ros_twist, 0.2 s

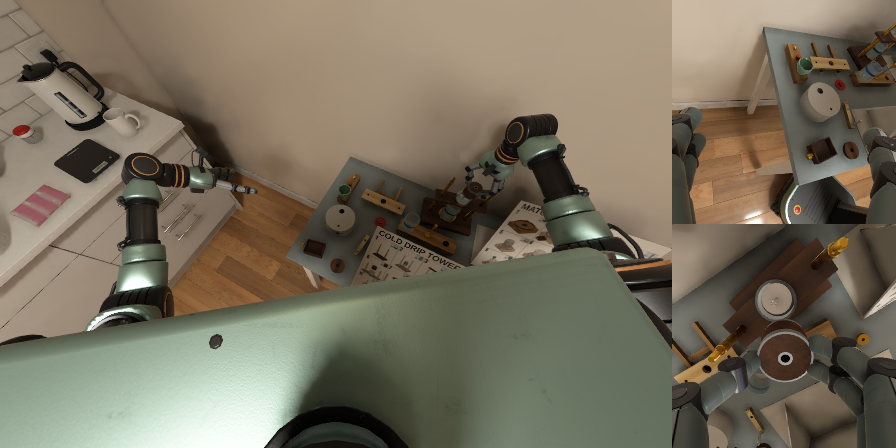R 458 -532 280, 3 -5 -100, -90 -43 -1, 37, tips 0 -27 145, 12 27 147, -12 26 147. L 575 215 314, 26 -70 -67, -75 -58 31, 126, tips 0 75 145, 12 -74 147, -12 -74 147. Base. Camera 115 -12 890, 42 -7 -90, -16 -99 0

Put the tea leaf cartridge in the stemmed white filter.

right_twist: {linear: {x: 0.065, y: 0.002, z: -0.019}, angular: {x: 0.17, y: 0.08, z: -0.05}}
right_gripper: {position: 0.022}
right_thumb: {thumb_x: 0.000, thumb_y: 0.000, thumb_z: 0.000}
right_index: {index_x: 0.000, index_y: 0.000, index_z: 0.000}
right_middle: {middle_x: 0.000, middle_y: 0.000, middle_z: 0.000}
left_twist: {linear: {x: 0.000, y: 0.000, z: 0.000}, angular: {x: 0.00, y: 0.00, z: 0.00}}
left_gripper: {position: 0.126}
left_thumb: {thumb_x: 0.000, thumb_y: 0.000, thumb_z: 0.000}
left_index: {index_x: 0.000, index_y: 0.000, index_z: 0.000}
left_middle: {middle_x: 0.000, middle_y: 0.000, middle_z: 0.000}
cmd_vel: {linear: {x: 0.000, y: 0.000}, angular: {z: 0.00}}
